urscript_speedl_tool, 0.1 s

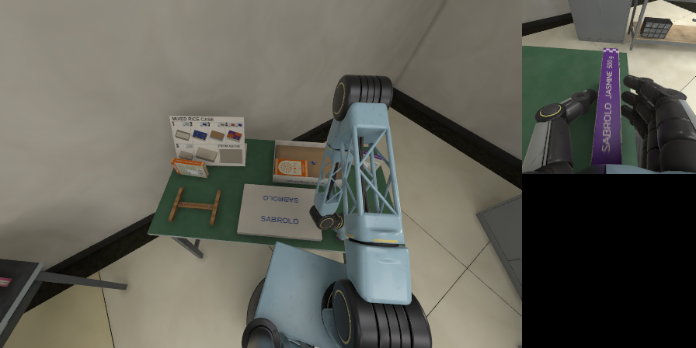R 473 926 281, 81 58 -7, -8 -1 -100, 43, tips 0 -34 176, 30 32 178, 0 32 178, -30 32 178. Base. Camera 1019, 0 83 55, 100 0 0

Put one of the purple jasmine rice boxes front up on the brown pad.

speedl(in_tool([0.000, 0.000, 0.000, 0.00, 0.00, 0.00]), a=5)
rq_move(192)
set_thumb([0.000, 0.036, -0.001])
set_index([0.000, -0.034, 0.000])
set_middle([0.000, -0.029, 0.000])
set_ring([0.000, -0.031, 0.000])
set_base([0.000, 0.000, 0.00])
